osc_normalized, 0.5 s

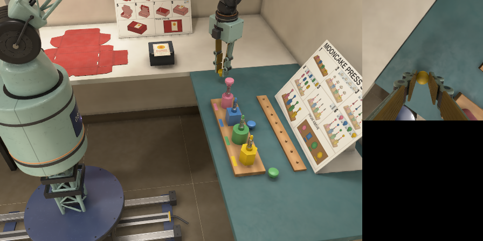R 757 191 870, 1 0 -100, 50 -86 1, 32. Base. Camera 417 -946 1627, 10 73 -67, 99 -14 0

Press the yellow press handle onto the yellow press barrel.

[0.225, -0.661, 0.213, 0.000, 0.000, 0.000, 0.74, 0.000, 0.000, 0.000]
